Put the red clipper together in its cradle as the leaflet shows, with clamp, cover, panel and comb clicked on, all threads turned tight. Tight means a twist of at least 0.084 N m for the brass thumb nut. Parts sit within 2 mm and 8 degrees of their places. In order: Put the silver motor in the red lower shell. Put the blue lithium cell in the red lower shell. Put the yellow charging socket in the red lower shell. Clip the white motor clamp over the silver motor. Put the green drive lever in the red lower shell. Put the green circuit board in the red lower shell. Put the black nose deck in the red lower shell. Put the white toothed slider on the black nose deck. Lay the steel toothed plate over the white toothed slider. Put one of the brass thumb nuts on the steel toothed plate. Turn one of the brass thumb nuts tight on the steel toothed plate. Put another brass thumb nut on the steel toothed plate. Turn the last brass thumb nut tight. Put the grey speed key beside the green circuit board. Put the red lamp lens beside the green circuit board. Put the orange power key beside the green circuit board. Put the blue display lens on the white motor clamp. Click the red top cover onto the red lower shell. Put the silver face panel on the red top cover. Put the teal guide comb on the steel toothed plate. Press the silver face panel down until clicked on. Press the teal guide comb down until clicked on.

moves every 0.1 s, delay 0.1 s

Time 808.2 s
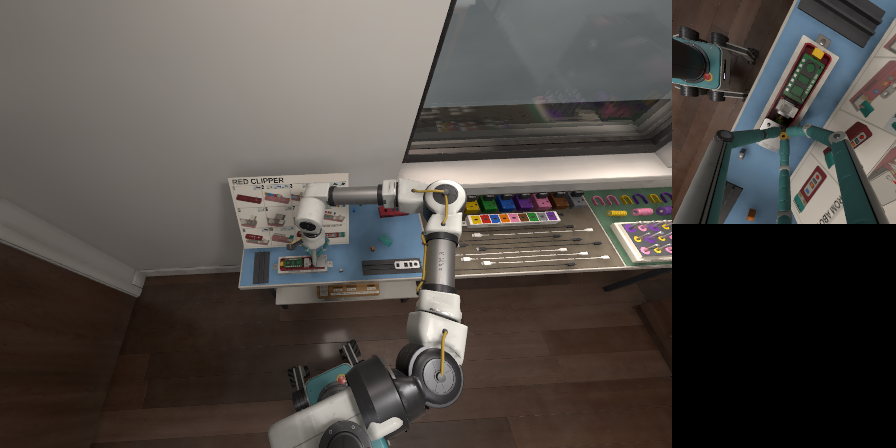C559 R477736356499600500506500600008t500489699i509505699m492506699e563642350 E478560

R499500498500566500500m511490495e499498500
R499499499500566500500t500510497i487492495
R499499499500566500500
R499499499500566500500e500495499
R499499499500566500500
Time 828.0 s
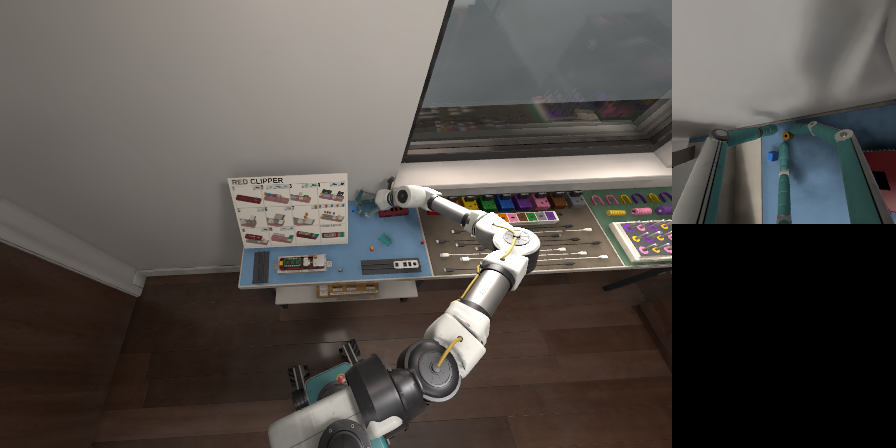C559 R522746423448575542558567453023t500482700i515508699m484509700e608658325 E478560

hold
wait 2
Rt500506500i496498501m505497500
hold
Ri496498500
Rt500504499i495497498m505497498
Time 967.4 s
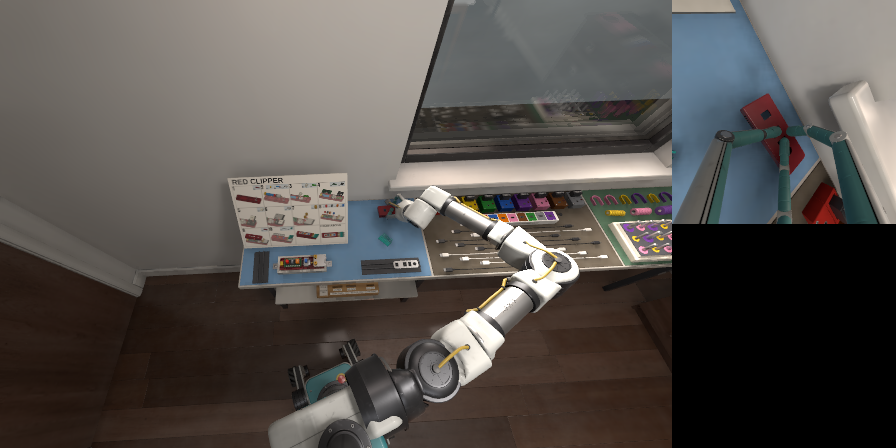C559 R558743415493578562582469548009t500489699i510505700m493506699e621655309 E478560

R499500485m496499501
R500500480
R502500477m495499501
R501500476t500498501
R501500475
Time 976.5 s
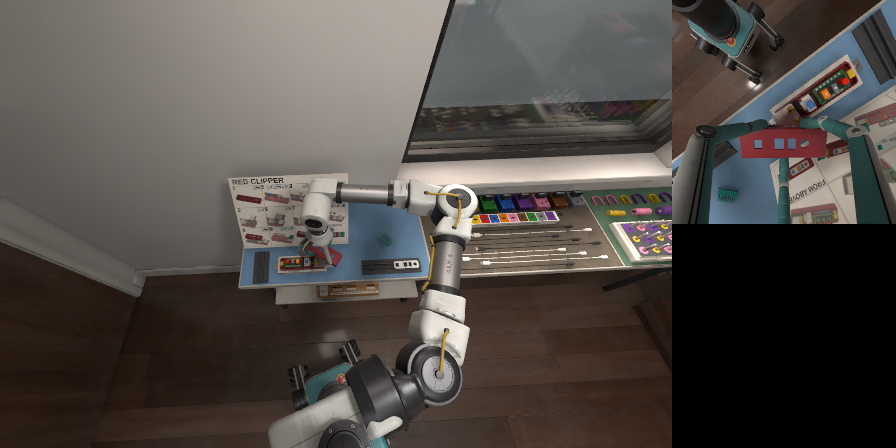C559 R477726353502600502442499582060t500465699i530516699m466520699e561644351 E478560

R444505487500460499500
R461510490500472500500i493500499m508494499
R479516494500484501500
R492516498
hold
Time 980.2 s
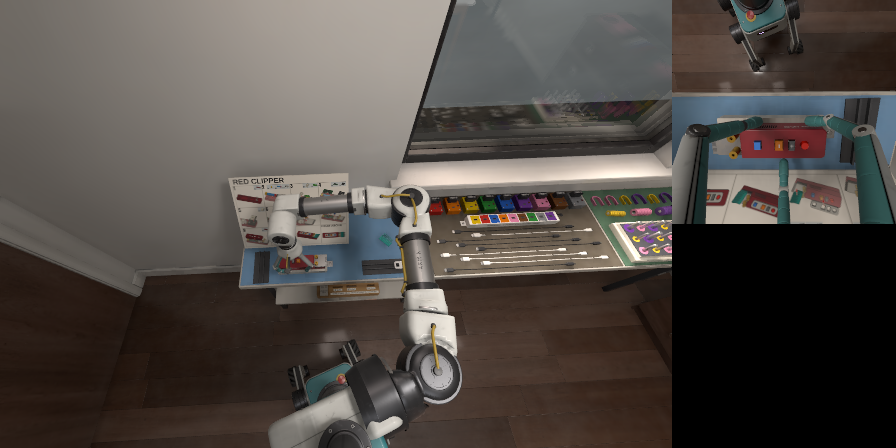C559 R459739349501600502411500546079t500455699i539522699m458524699e545651354 E478560

R500498499t500492500i506504500m495503500
R500496499t500489500i509506500m492505500
R500493498m493504500
R499489498
R499483498
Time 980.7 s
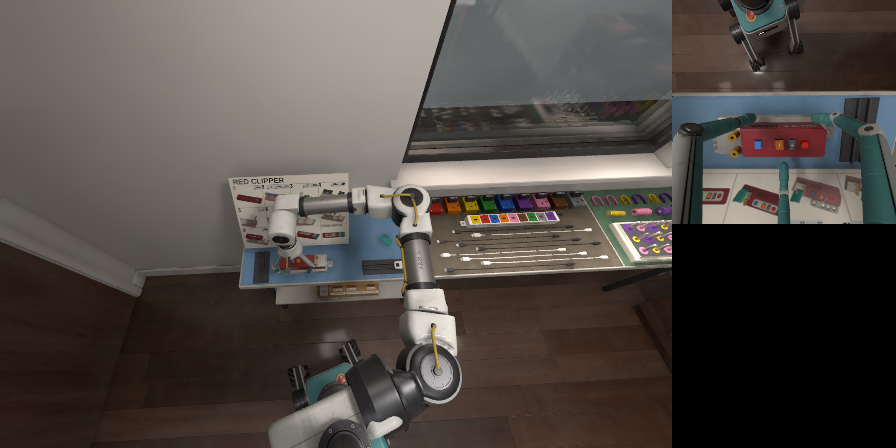C559 R459738349501600502411500546099t500444699i548528699m452528699e545650354 E478560

R499480498
R500484498
hold
hold
hold
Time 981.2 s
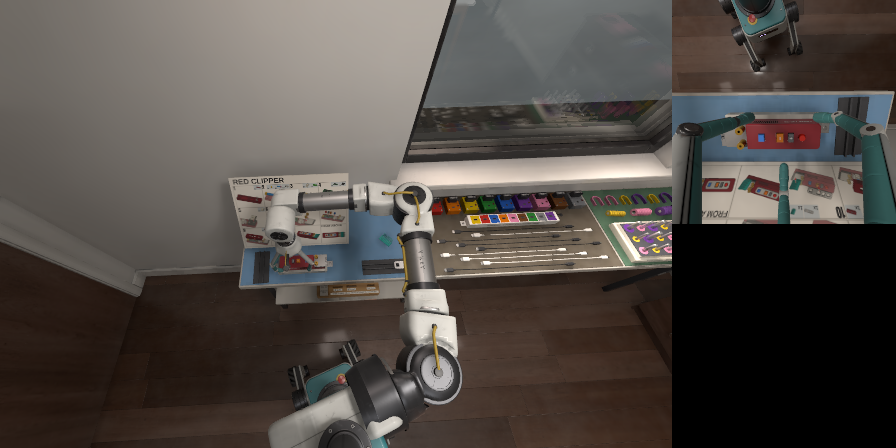C559 R459732349501600502411500546100t500443699i549528699m452528699e546648354 E478560

hold
R500499496500518500500t500495500i504503500m495503500
R500499494500536501500t500492500i507504500m493504500e502499500
R501499492500550501500e503499500
R501499492500554501500e505499500
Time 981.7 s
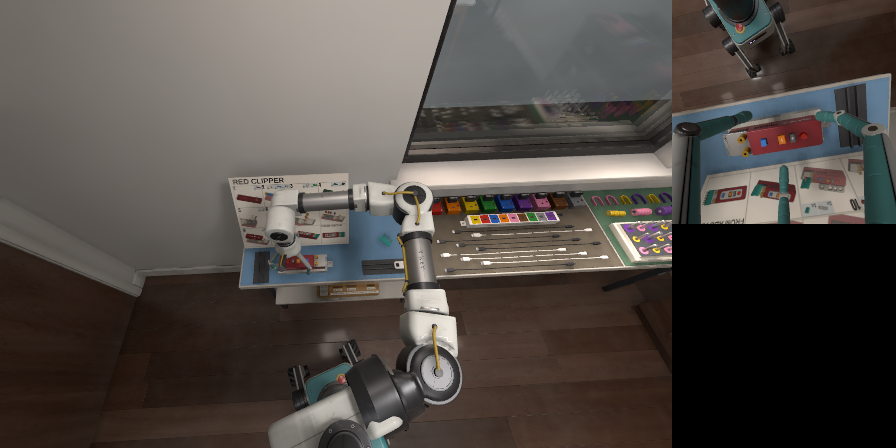C559 R459732348501600502426499567112t500437699i553531699m446531699e546648354 E478560

R501500492499555501500e505501500
R501502492499552501500e505502500
R501505493499539501500e504503500
R501507494499524500500
R500508496500512500500
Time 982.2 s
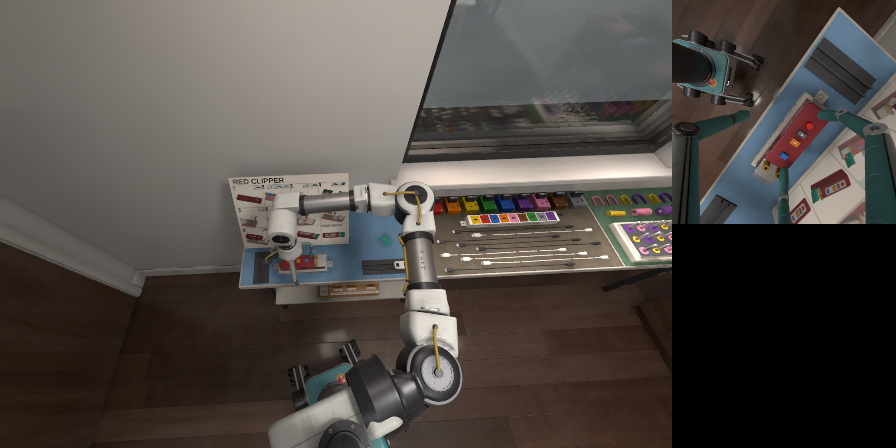C559 R460733345500600500490500600115t500436699i555532699m445532699e547648354 E478560

R499507498
R499507499
R499506499
R500508499
R500510499
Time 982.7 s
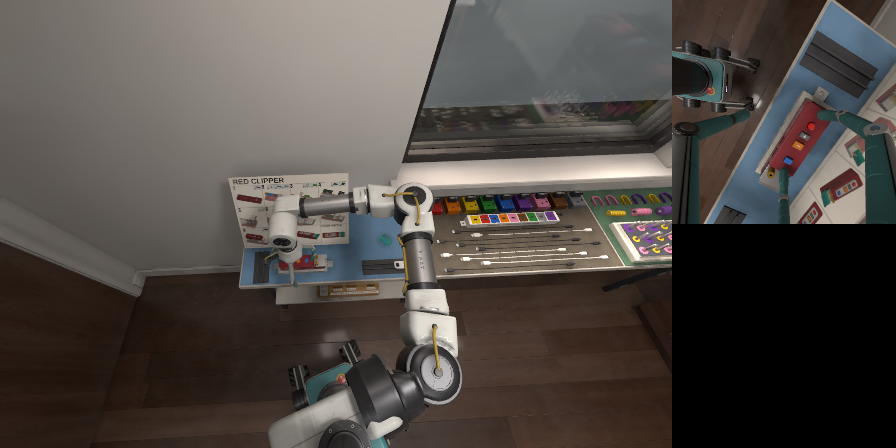C559 R459736345500600501495499600115t500436699i555532699m444532699e546649354 E478560

R500512499m500501501
R500514499i502501501
R501516499
R501518500i503500502m501501502
hold
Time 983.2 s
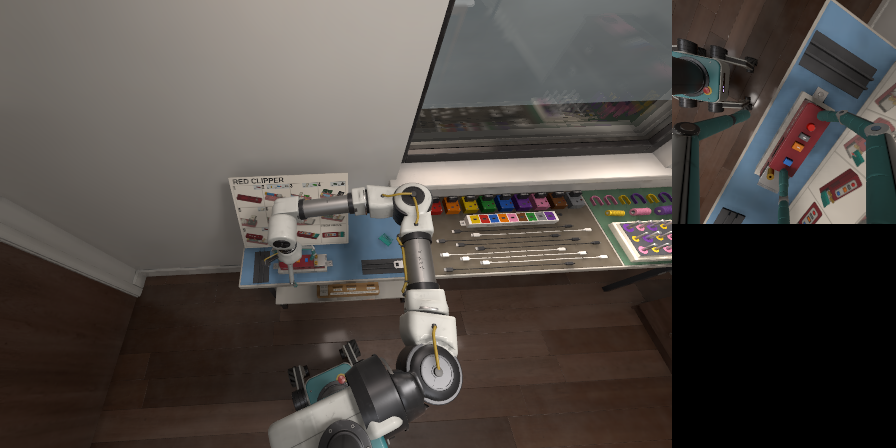C559 R458736346499600503495497600116t500436699i554532698m443532698e545649355 E478560

Rm502500503
Ri504501502
Ri505501503
Rm503501504
Ri506501503
R503509500495502499500t500507500i495496501m508497501
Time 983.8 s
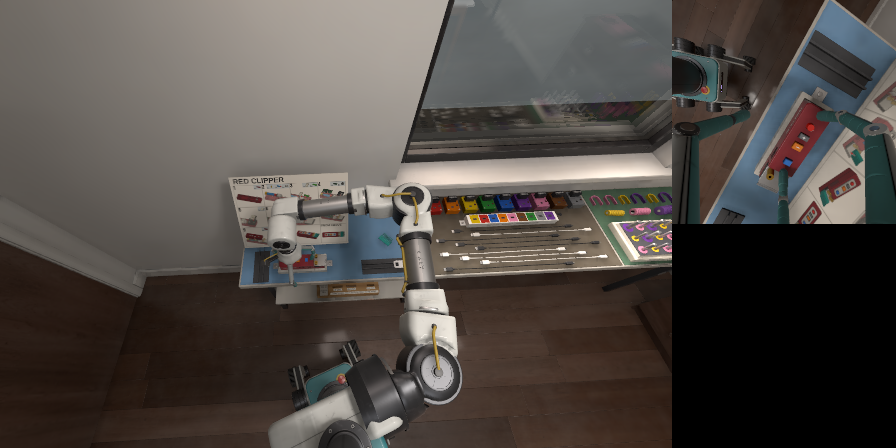C559 R458736347499600504495496600115t500436699i553532699m443532699e545649356 E478560

R506492500495507499500t500512500i491494500m511495500
R518482501495516500500t500513500
R537477501497526500500t500513500i489496500m510494500
R555480502499534501500t500512500i500501500m509494500
R568490503499537500500t500512500m510494500e569495485
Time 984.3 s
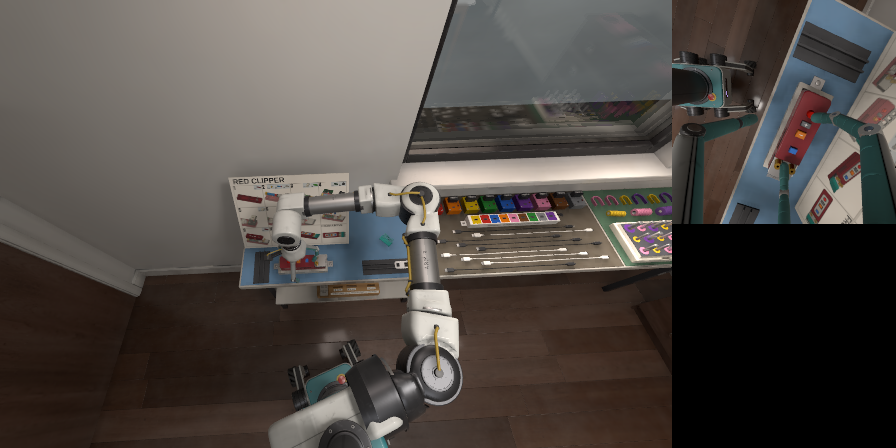C559 R465732345500600501512499599091t500450699i546526699m454527699e553647353 E478560

R573496505499539500500t500512500i503502500m510494500e575498479
R574498505499539500500t500510500m510494500e575500473
R574499505499539499500t500504500m509495500e574502468
R574499505499538499500t500503500m504498500
R574499505500538499500t500501500i499499500
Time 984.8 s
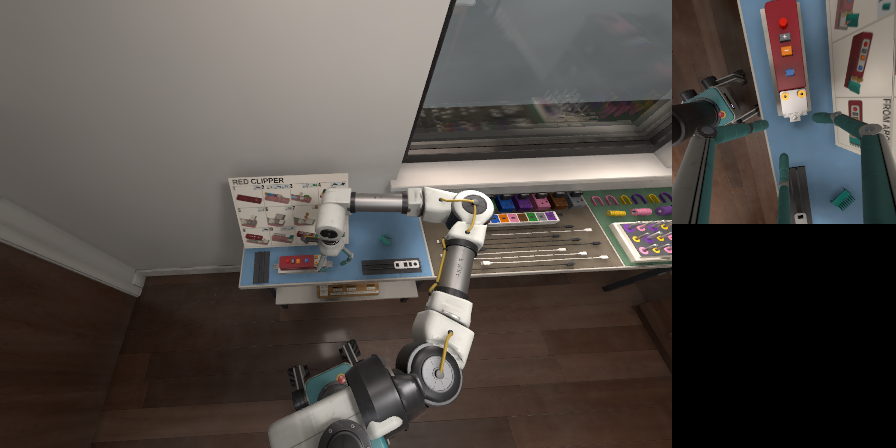C559 R498730348499600500568500573069t500467699i548528699m470517699e589647341 E478560

R574499505500539499500t500512498i484491499m513492497
R574499505500539499500t500501500i498499500m502499500
R574499505500539499500t500498501i496498500
R574499505500539499500i498499500
R575499505500539500500i490494500
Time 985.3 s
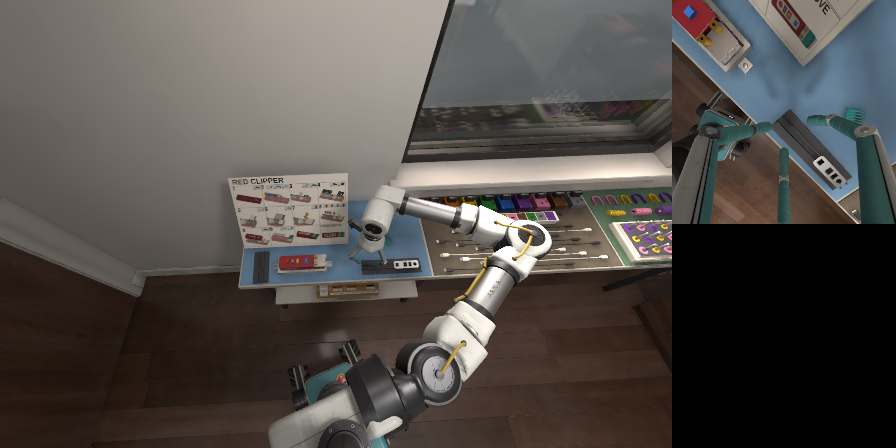C559 R530730351499600500597500524061t500469699i542524699m474515699e615651318 E478560

R573501505500538499500i490494500
R570504505500538499500i490494500
R557515504500535499500t500515496i484490496m519489495
R538530502500530499500t500500499i497498500m500500501
R520533500500521499500t500497500m497502501
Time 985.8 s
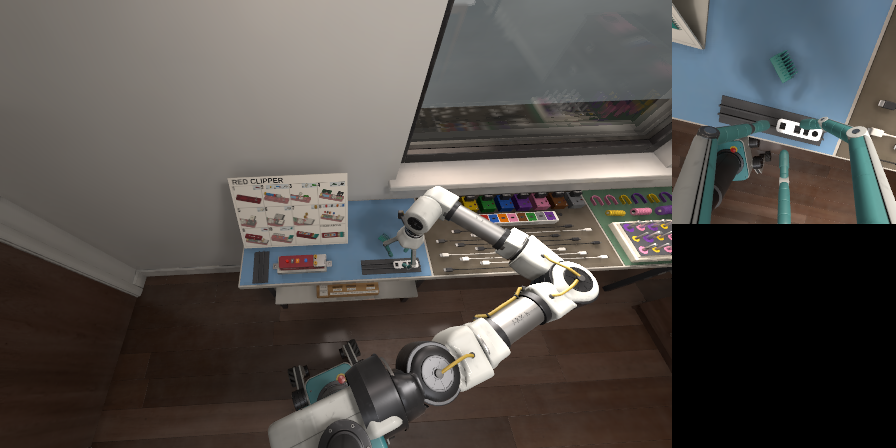C559 R557732354499600500596501473046t500471699i527515699m476514699e627654299 E478560

R508523499500512499500t500491502
Ri502501501m496502500
hold
hold
hold
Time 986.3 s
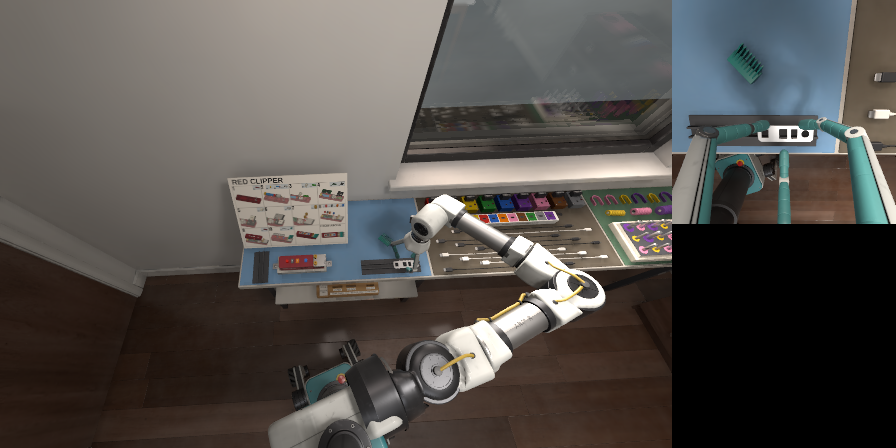C559 R562741354500600500589500455051t500468699i528516700m473516699e628655296 E478560

R499499499
hold
R498499500
hold
R498499500
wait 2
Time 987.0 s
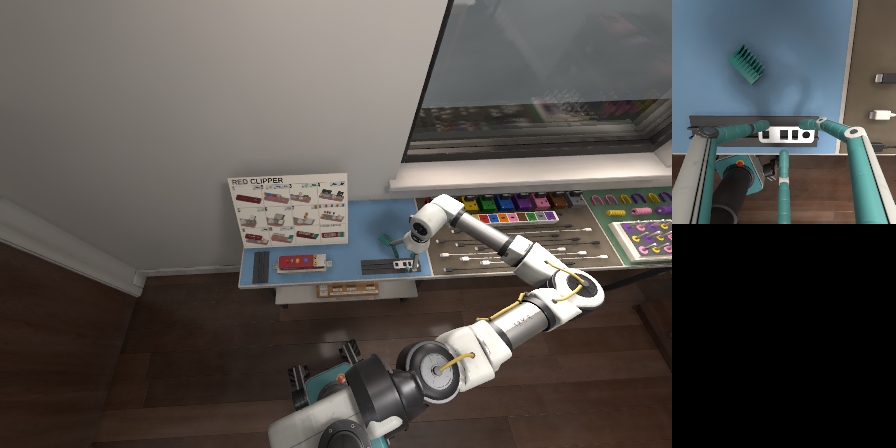C559 R562741354500600500589500455051t500468699i528516700m473516699e628655296 E478560

hold
R501505499
R502511498500501500500
R502514498
R501512499
R500508499
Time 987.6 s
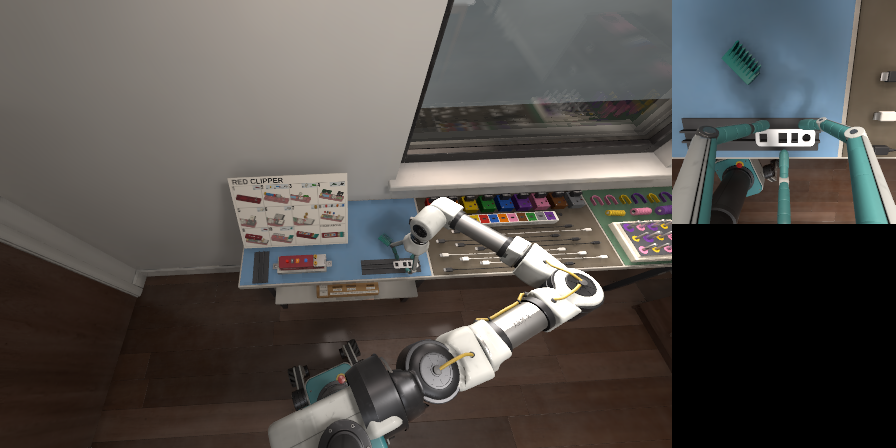C559 R562745354500600500589500454051t500468699i528516700m473516699e628655297 E478560

R500503499
hold
hold
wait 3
Rt500505500i495498500m504498500
hold
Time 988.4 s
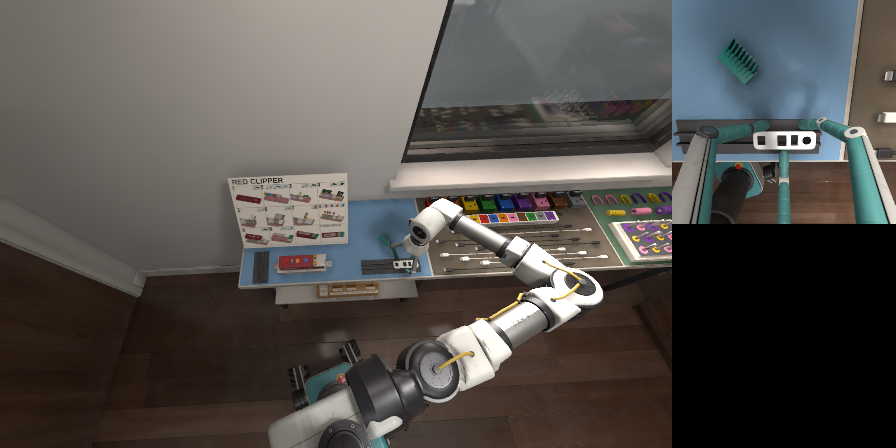C559 R563746354500600500589500454051t500468699i528516700m473516699e628655297 E478560

Rt500501500i499500500m501500500
Rt500504499i494496498m506496499
R499498499t500506499i492495498m508495498
R499496499
R499493499
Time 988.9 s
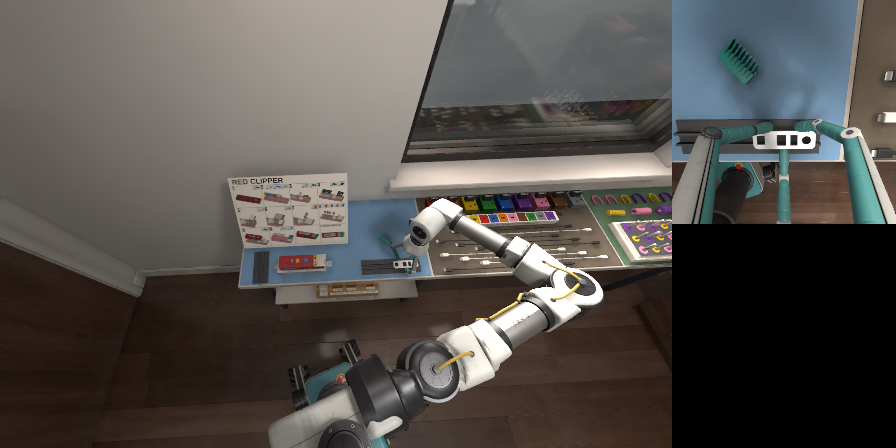C559 R563746354500600500589500454038t500475699i521511699m477513699e628655297 E478560

R499490499i496500499
R499488499t500501500i497501500m505497499
R499487499i498502500m504498499
R500489499t500499500i499503500m503498499
hold
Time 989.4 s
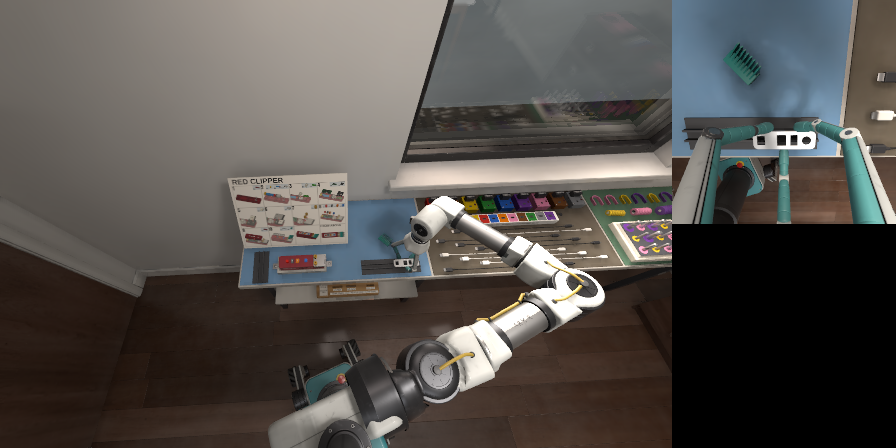C559 R563742354500600500589500454039t500475699i521512699m476514699e628655296 E478560

Ri499500500m503499500
Rt500501500m504498500
Rt500504499i495497499m507496499
Rm507496498
R499496498500498500500t500503499i496499499m505497498
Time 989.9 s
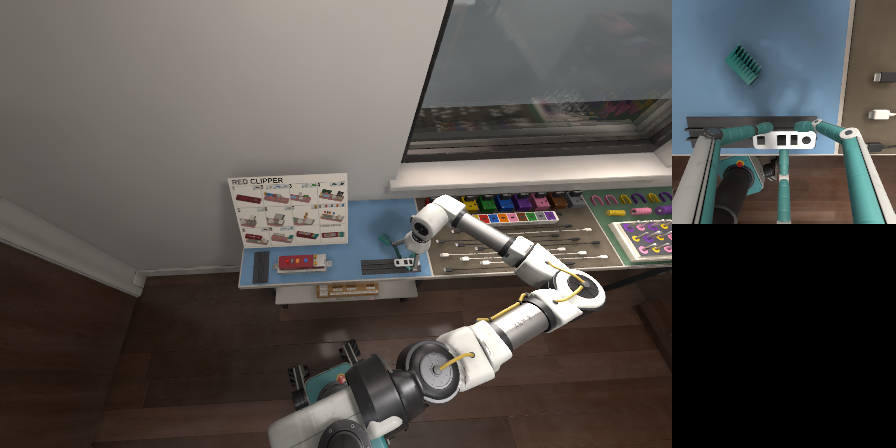C559 R563741354500600500589500454038t500475699i521511699m477513700e628655296 E478560

R498481498501488500500t500501500i498501500m504498499
R495465498501476500500
R484462498501465500500t500500501i499502500m503498500
R471470498500459500500
R457483498500456499500m503498499
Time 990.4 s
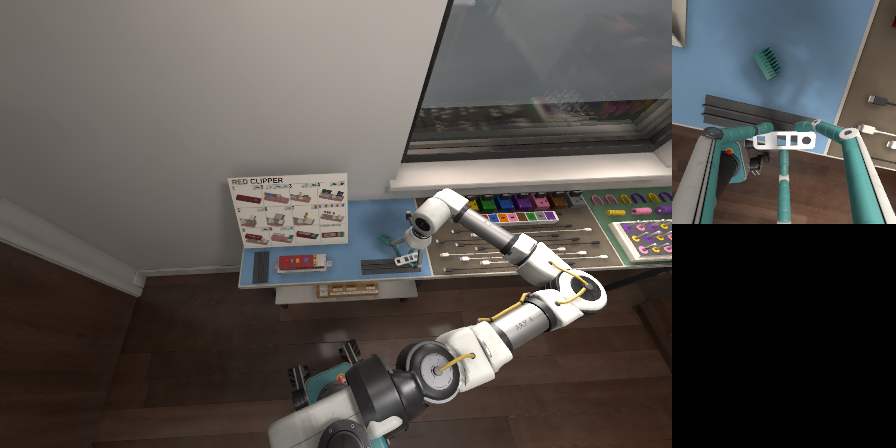C559 R558731354500600501599500488039t500475700i521512699m476514700e627654298 E478560

R447492497500454499500i499500500
R442496496500454499500
R441498496500454500500e471489546
R441499496500454500500
R442498497501454500500
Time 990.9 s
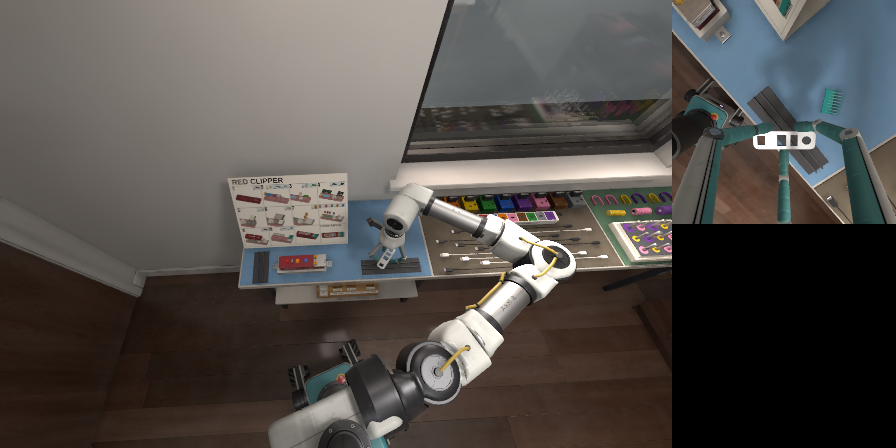C559 R537729353500600501588499548039t500475700i522512699m476514700e618652313 E478560

R441499496501454500500m502499500
R441499496500454500500i499501500
R441499496500454500500
R441499496500454500500t500500499
R441499496501454500500m503498499e449493533
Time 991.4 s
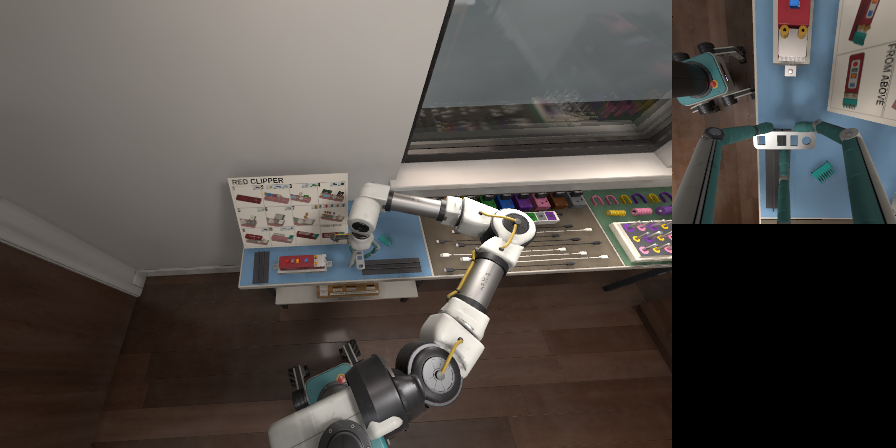C559 R510729352501600501531498595040t500475700i522512700m476514700e596647336 E478560

R441499496501454499500
R441498496501454499500
R441499496500454499500
R442499497500454500500
R442499497500454500500
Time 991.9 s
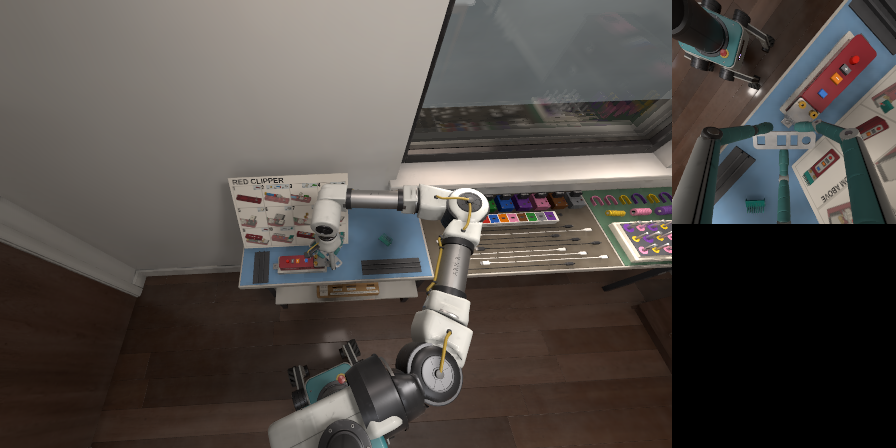C559 R485729351501600502463498593040t500474699i522512700m476514700e572646348 E478560

R442499496500454500500
R443500496501455499500e445498511
R449502496501460499500e451500508
R458506497501467499500
R473513498500479500500
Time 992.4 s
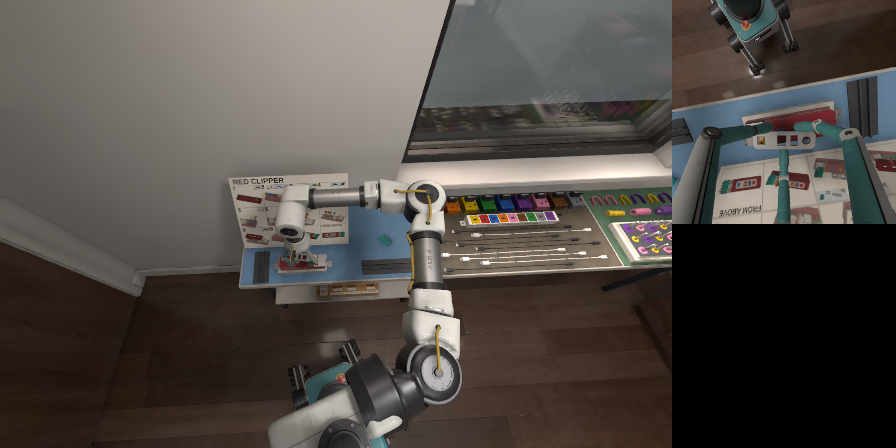C559 R464730351501600503418499557040t500474699i522512700m476514700e553646353 E478560

R487517499500489501500
R496514499
hold
hold
hold
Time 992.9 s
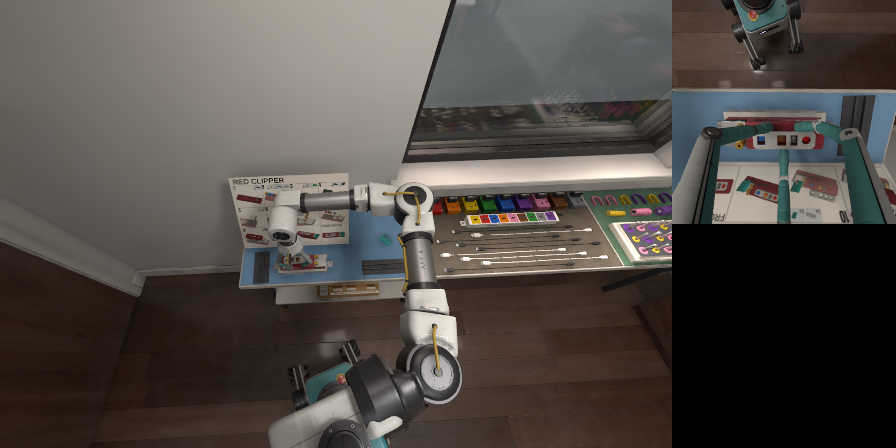C559 R459735350500600503411499545040t500474699i522512700m476514700e547649354 E478560

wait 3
R500499499
hold
hold
R500499498
R500500497501500500500
R500501497
R500502498
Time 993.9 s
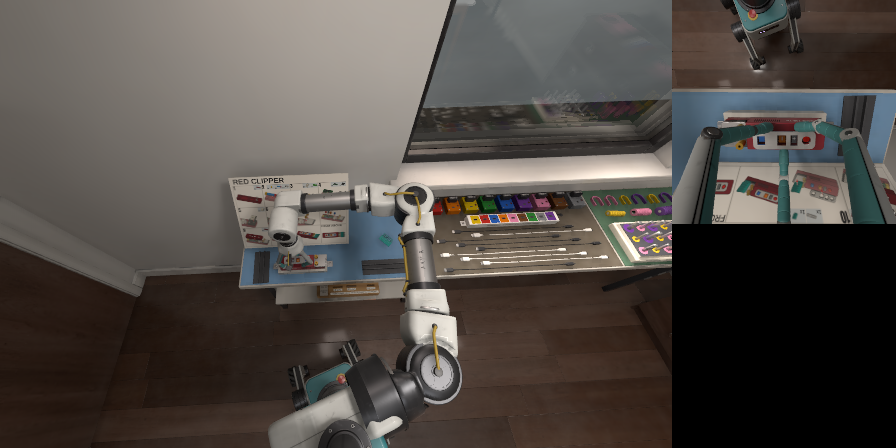C559 R460735350500600503411499545040t500474699i522512700m476514700e547649354 E478560

hold
hold
R500500499500500500500
Rt500498500i502501500m501500499
Rt500494500i505503500m497502499
Rt500492501i508505501m495503500
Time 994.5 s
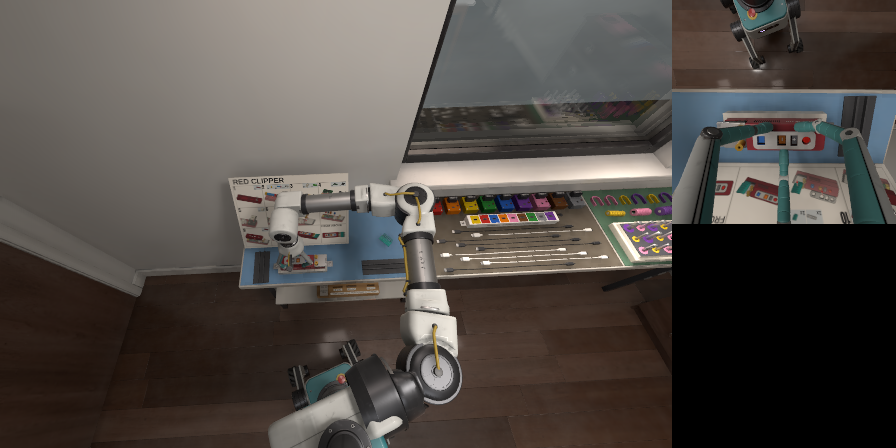C559 R460736350500600503411498545042t500472699i522512699m475514699e547649354 E478560

Ri508505501
Rt500495501i508505501
Ri507504500
hold
Rt500495500i506504501m498501500
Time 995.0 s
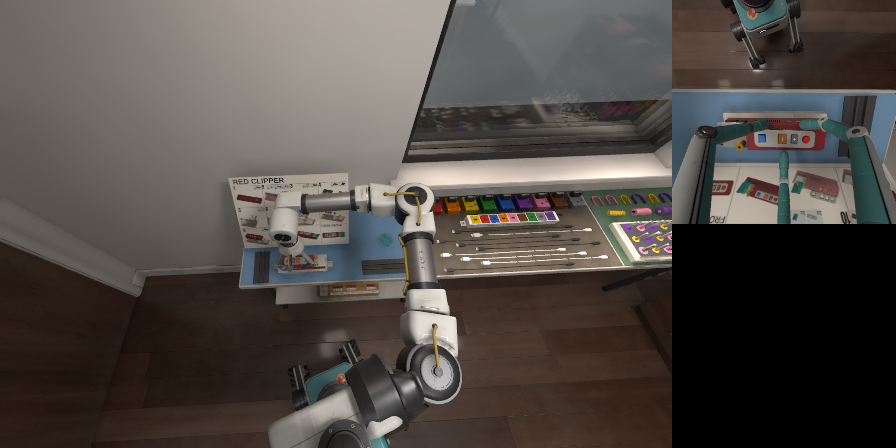C559 R460736350500600503411498545055t500467700i530517699m471517700e547649354 E478560

R499499498t500495500
R499497498t500495500m498501500
R499494498t500499500
R499489499t500501500i499499500
R500485498t500502500i497498499
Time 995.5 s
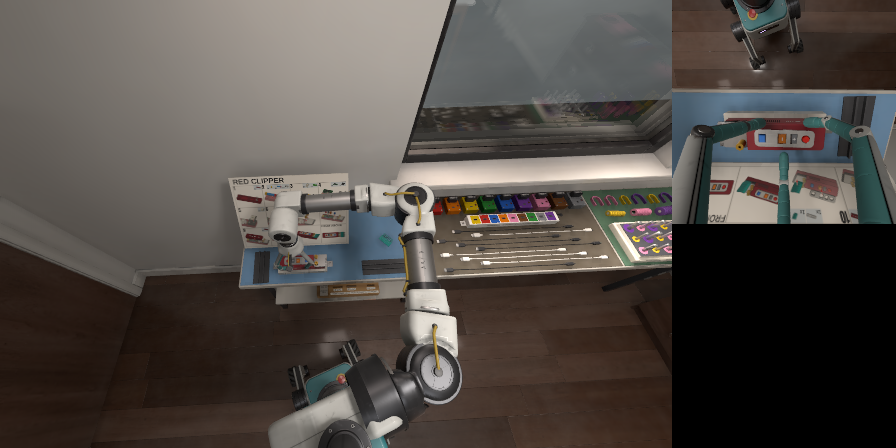C559 R460735350500600503411498545064t500462700i535520700m469518700e547649354 E478560

R500483498t500502500
R500487499
Ri499499500
hold
hold
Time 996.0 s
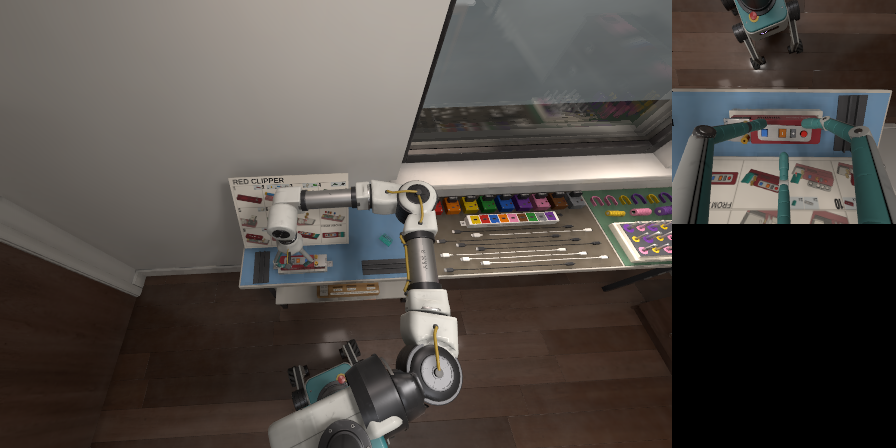C559 R460730350500600504411498545060t500464700i532518699m469518700e547646354 E478560

hold
R517499505500502500500t500496500i503502500m496502500
R536499511500505500500
R554499518500510500500
R563499521499514501500e562501487
R566499522499516501500e566500482
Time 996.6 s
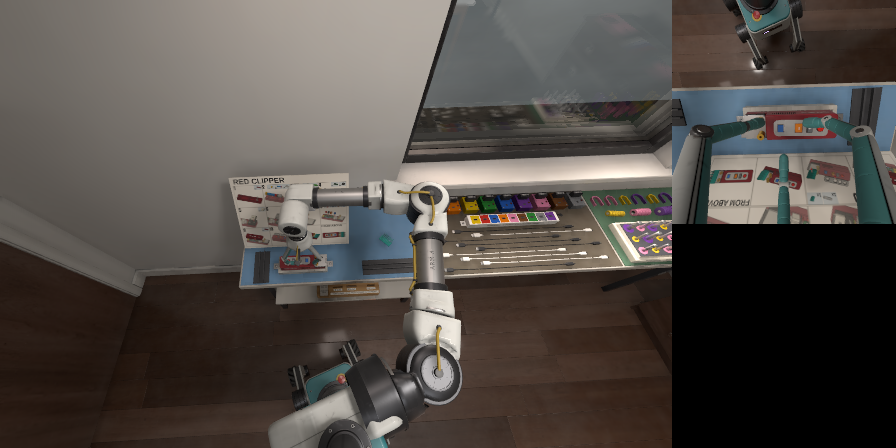C559 R472730354500600503414498551067t500460700i534520699m466520700e564647351 E478560

R567499523499517500500
R567499522499517500500
R566499522499517500500
R566499523500517500500
R566498523500517499500
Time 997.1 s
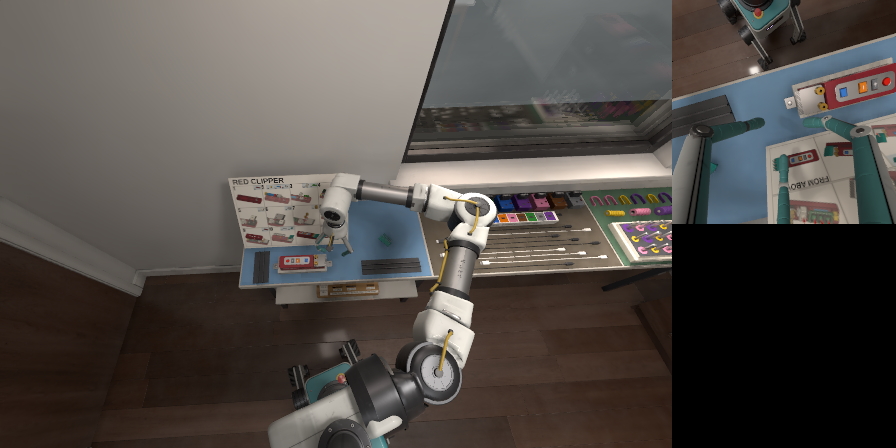C559 R501731365499600502430498571067t500460700i534520699m465520700e589649341 E478560

R567499523499517499500
R567499523499517499500e541502469
R567499522499518500500
R566499522500518500500
R562504520500518499500
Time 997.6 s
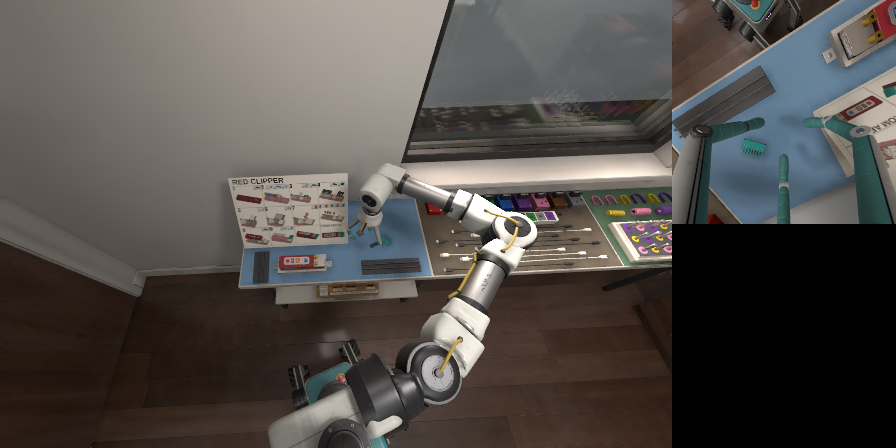C559 R526730374499600501448499586067t500460700i534520699m465520700e604649330 E478560

R555511519500517499500
R538525513499514499500
R522536507500511499500
R509530502500507499500
R502516500
